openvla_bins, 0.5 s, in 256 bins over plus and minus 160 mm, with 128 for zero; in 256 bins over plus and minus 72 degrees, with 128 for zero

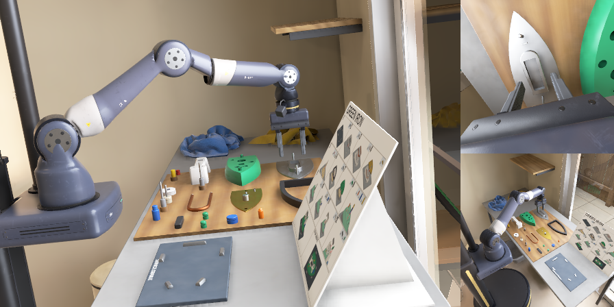R 183 -7 1763, 12 97 22, -99 11 6, 54. Base. Camera 1269, -12 -97 -22

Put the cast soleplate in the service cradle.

132 127 127 128 128 128 124 128 128 128
